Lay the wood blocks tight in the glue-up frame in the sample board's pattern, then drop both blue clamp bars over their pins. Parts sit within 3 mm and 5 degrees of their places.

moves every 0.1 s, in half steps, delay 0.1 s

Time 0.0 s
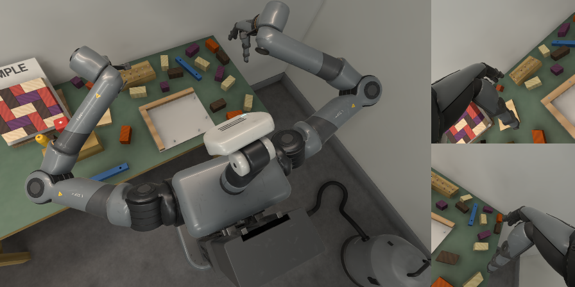C566 R539651417501600499462501592096t517487622i529606624m506607625r482607621e628629357 L423665382500600501539501408096t517513622i529394623m506393625r482393621e401664287

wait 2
Lr501511502
Lr504542495
Lr505563468
Lr504552450
Lr501524456
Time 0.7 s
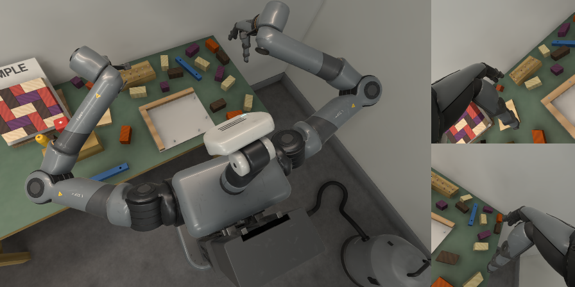C566 R539651417501600499462501592096t517487622i529606624m506607625r482607621e628629357 L423665382500600501539501408096t517513622i529394623m506393625r486437614e401664287

hold
Lr500501493
Lr500499495
hold
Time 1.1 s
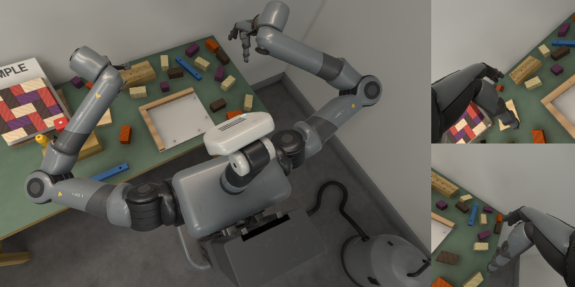C566 R539651417501600499462501592096t517487622i529606624m506607625r482607621e628629357 L423665382500600501539501408096t517513622i529394623m506393625r487461570e401664287

Rr501490501
Rr504458495
Rr505437468
Rr504448448
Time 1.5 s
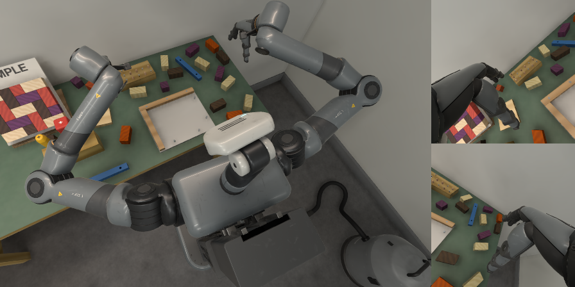C566 R539651417501600499462501592096t517487622i529606624m506607625r483591622e628629357 L423665382500600501539501408096t517513622i529394623m506393625r487459567e401664287

Rr501477454
Rr500496476
hold
Rr500500497
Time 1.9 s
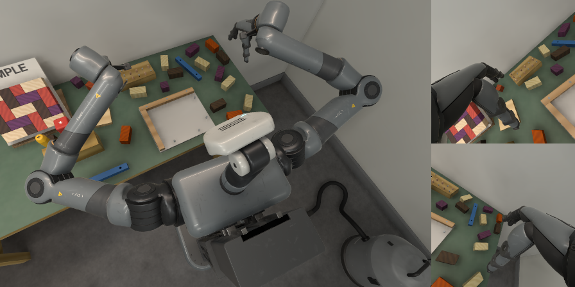C566 R539651417501600499462501592096t517487622i529606624m506607625r487540569e628629357 L423665382500600501539501408096t517513622i529394623m506393625r487459567e401664287

R500494500 L500494500
R500482500e500482500 L500482500e500482500
R500468500e501464499 L500468500e500466497
R501456499e500456500 L501454499e500456500
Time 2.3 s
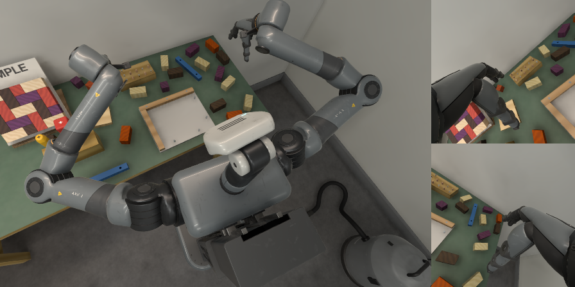C566 R539649417501600499462501592096t517487622i529606624m506607625r487540567e628628357 L423663382500600501539501408096t517513622i529394623m506393625r487459567e401662287

R500446497e497458503 L501446499e500454503
R500450500e497458503 L500450500e500456503
R500458500e500458500 L499458501e500458500
R500460500e500458500 L500460500e500458500
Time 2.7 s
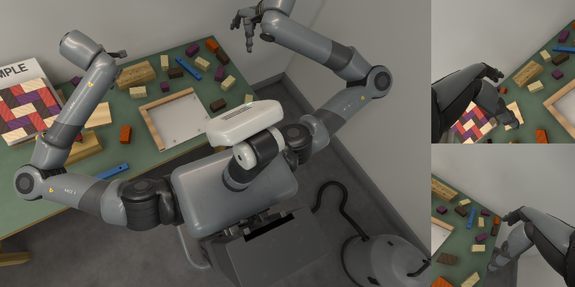C566 R540638417501600500462501592096t517487622i529606624m506607625r487540567e627618357 L424652382500600501539501408096t517513622i529394623m506393625r487459567e401652288

R500458500e500458500 L500458500e500458500
R500462500e500458500 L500462497e500460497
R500474500e504460496 L500472500e500466494
R500488500 L500488500
